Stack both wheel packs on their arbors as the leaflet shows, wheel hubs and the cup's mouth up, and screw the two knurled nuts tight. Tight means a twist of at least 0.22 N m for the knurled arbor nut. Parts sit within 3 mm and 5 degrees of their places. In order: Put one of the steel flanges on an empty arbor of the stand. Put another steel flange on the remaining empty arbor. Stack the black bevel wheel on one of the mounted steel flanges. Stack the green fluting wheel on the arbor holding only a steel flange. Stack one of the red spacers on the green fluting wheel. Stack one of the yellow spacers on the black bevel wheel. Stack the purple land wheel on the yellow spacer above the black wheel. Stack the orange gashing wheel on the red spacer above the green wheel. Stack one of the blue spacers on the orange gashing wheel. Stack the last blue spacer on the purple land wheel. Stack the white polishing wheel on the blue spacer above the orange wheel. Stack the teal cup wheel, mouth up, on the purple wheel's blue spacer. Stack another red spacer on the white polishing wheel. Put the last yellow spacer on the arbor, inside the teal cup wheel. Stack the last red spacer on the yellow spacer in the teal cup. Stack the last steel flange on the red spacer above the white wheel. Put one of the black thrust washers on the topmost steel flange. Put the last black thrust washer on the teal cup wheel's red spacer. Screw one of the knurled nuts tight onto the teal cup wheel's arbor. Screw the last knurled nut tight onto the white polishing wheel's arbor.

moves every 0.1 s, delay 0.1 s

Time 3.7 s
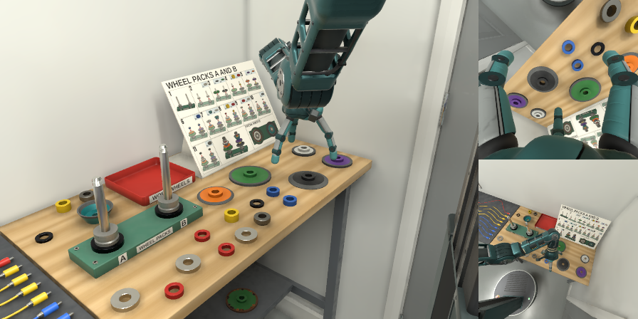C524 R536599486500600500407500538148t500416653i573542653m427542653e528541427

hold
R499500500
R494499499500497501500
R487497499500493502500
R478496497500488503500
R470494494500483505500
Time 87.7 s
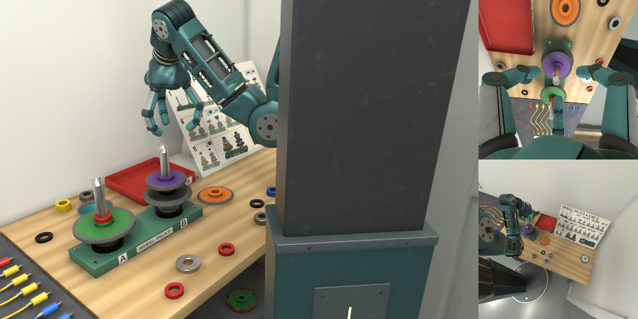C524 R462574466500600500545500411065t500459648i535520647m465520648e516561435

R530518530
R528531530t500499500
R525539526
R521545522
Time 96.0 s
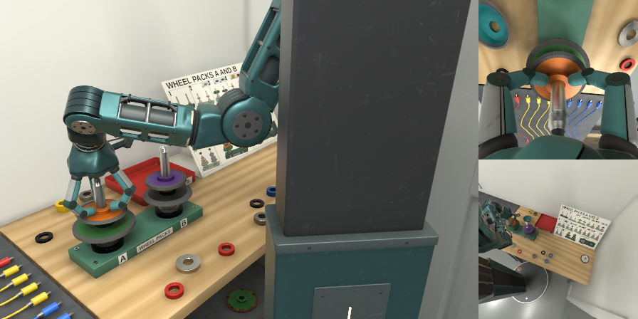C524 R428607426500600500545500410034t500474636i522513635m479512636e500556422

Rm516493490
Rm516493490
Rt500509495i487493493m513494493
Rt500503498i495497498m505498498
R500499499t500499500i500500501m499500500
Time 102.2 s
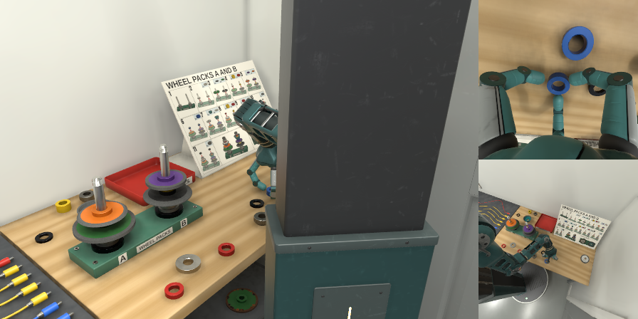C524 R520633490500600500413500452039t500469636i523513636m477513637e537564425

Rt500504500i496498500m505497500
Rt500505500i496498500
Rt500501500i499500500m501500500
Rt500503498i496497497m504497497
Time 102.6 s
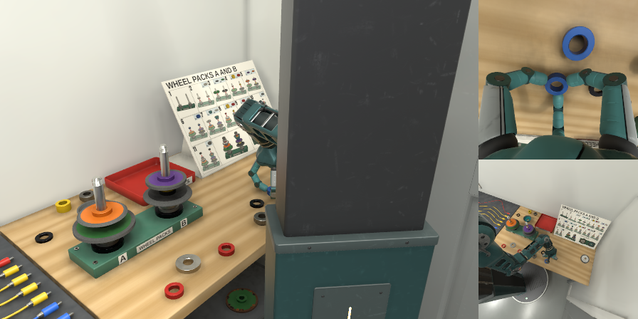C524 R520633490500600500413500452032t500473637i520512637m480511637e537564425

Rt500506496i491495494m509495494
Rt500509495i488493492m512493491
Ri489494493m511494492
Ri490494494m511494493
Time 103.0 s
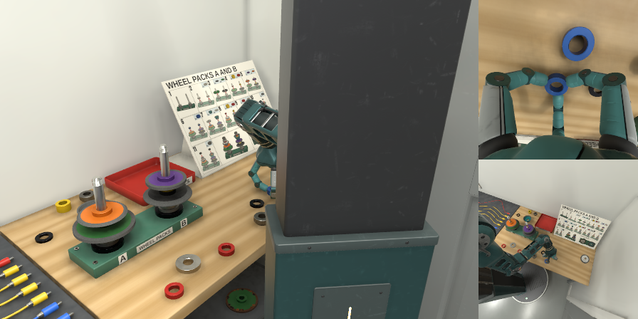C524 R520633490500600500413500452030t500474636i519511636m481511636e537564425

Rt500507496
hold
R500499500
R499492500
R497485499500499500500
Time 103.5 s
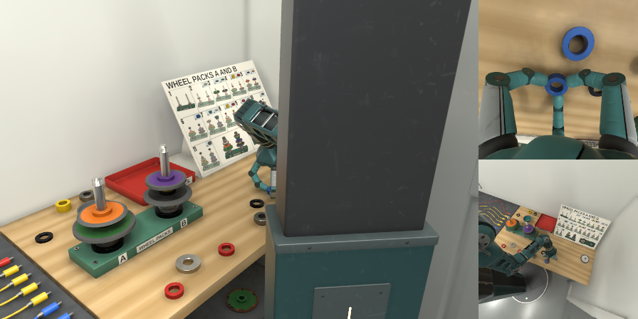C524 R520632490500600500413500452030t500474636i519511636m481511636e537564425

R489478498500496500500
R480473497500491500500
R468468495500486500500
R461464494500482500500
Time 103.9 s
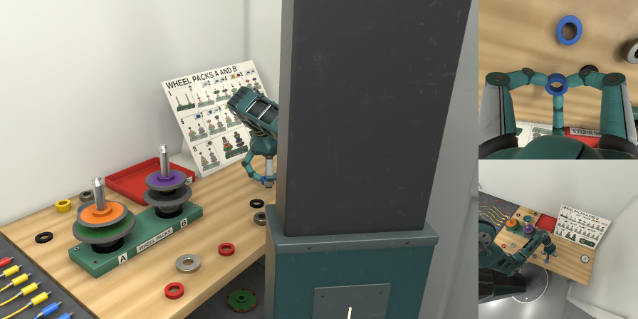C524 R512621489500600500419500442030t500474636i519511636m481511636e538564425

R457463494500480500500
R456464494499480500500
R456466493499480500500
R455467493499480501500
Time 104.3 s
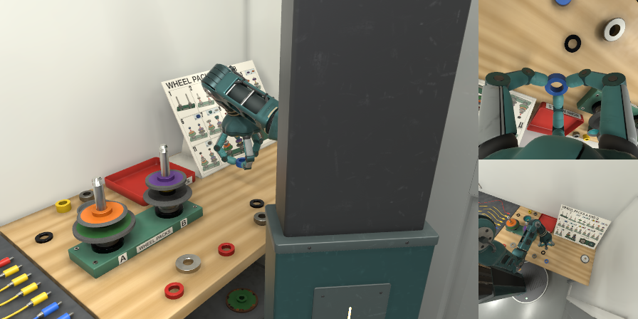C524 R495606485501600500438501422030t500474636i519511636m481511636e533564430

R456470492500480501500
R456472491500480501500
R456473489499480500500
R454473487499480500500
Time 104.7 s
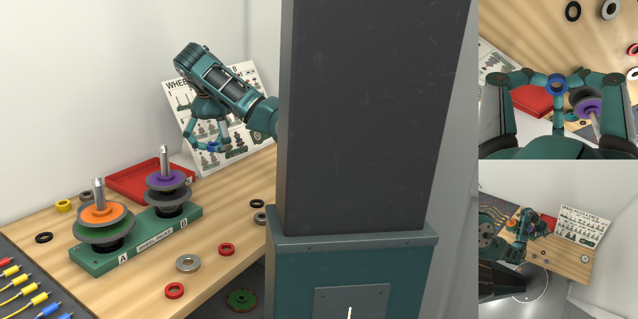C524 R477594481500600501463501407030t500474636i519511636m481511636e523563435

R454473486499480500500
R454473484500480501500
R454475480500480501500
R455478474500481501500
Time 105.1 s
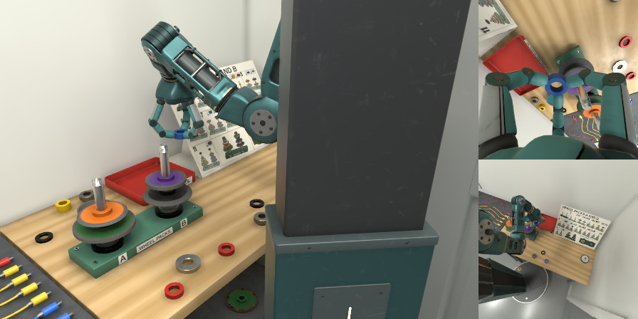C524 R458584474500600501490501400030t500474636i519511636m481511636e510559438

R457483467499482500500
R461488460499482500500
R465494454499483500500
R469499451500485501500
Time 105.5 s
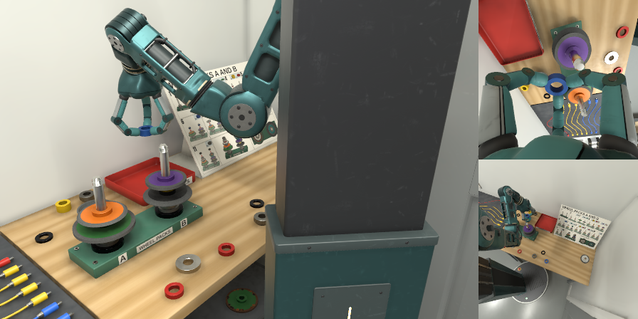C524 R442578458501600500516500401030t500474636i519511636m481511636e500556433

R473503449500487501500
R476506448499487501500
R478508450499488501500
R480509454499489501500
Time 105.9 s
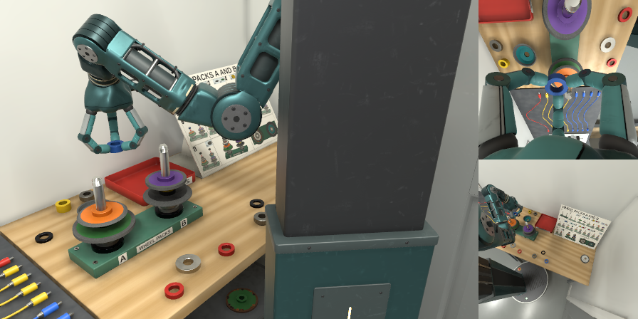C524 R432580437500600500534500406030t500474636i519511636m481511636e496554425

R485509464499492500500
R491508476499495500500
R496504489
R499501497500499501500
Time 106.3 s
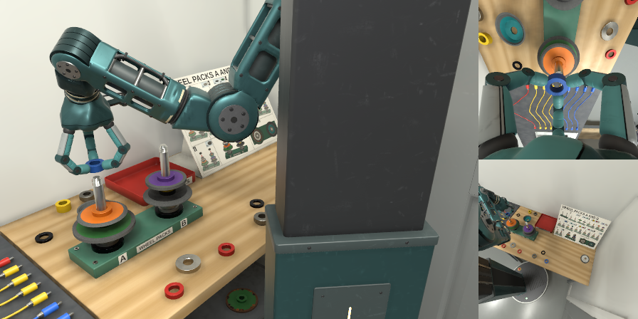C524 R428584426500600500541500409030t500474636i519511636m481511636e494553421

hold
hold
R501506499
R502513498
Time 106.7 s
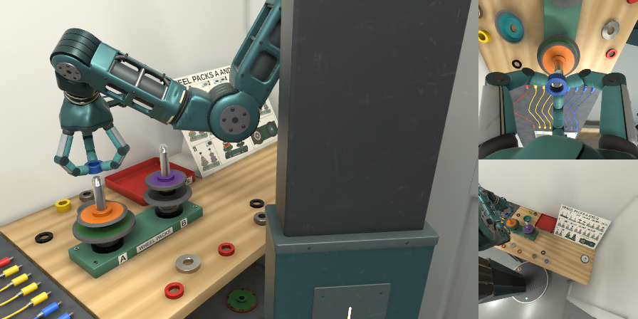C524 R428584426499600500542500409030t500474636i519511636m481511636e495553421

R502516498
R501516499
R500520500
R500525500
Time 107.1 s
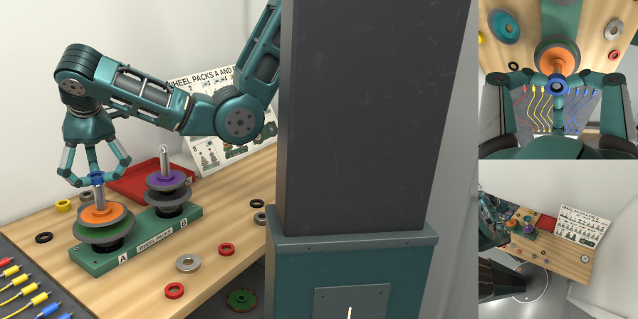C524 R428591425500600500542500409030t500474636i519511636m481511636e497555421

R500528500
R500529500
R501523500
R501515500
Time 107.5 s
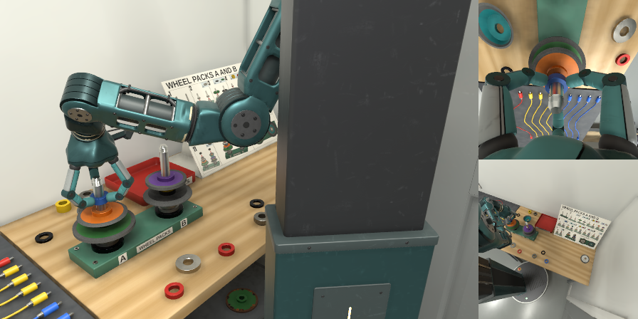C524 R428603425500600500542500409030t500474636i519511636m481511636e499556422

Rt500507497i489495494m512494492
R500502500
hold
hold
Rt500503498i494497497m506497496
